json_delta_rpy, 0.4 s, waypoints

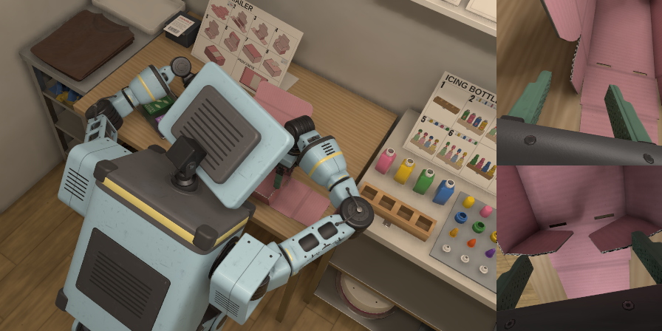R 514 -116 101, -12 0 -99, 99 3 -12, 110. L 588 215 102, 2 -77 -64, -100 -2 0, 60. Base. Camera -382 -461 1445, 51 28 -81, 56 -82 7

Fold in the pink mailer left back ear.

{"right": {"position": {"x": -18.2, "y": -0.5, "z": -10.6}, "rotation": {"roll": 0.1, "pitch": -1.0, "yaw": 0.0}, "grip": 0.91}, "left": {"position": {"x": 0.3, "y": 0.0, "z": 0.1}}, "base": {"forward": -0.1, "left": 0.0, "turn_left": 0.0}}
